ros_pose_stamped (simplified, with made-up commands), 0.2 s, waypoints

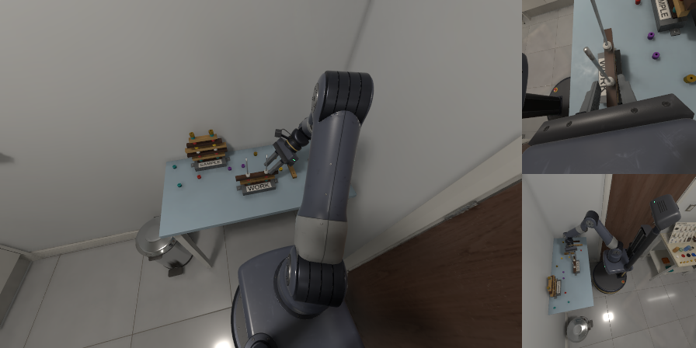R 490 -22 109, -9 70 -71, 99 13 0, 34. Base. Head -14 53. Camera 14 135 719, 59 -15 -79, -25 -97 0
pose: {position: {x: 0.4902, y: -0.0219, z: 0.1092}, orientation: {x: -0.609, y: -0.695, z: -0.253, w: 0.286}}
gripper: {position: 0.0338}
base: {forward: 0.0000, left: 0.0000, turn_left: 0.000}
head: {pan: -0.249, tilt: 0.918}

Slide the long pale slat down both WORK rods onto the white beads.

pose: {position: {x: 0.4893, y: -0.0461, z: 0.1222}, orientation: {x: -0.645, y: -0.662, z: -0.267, w: 0.273}}
base: {forward: 0.0001, left: 0.0000, turn_left: 0.000}
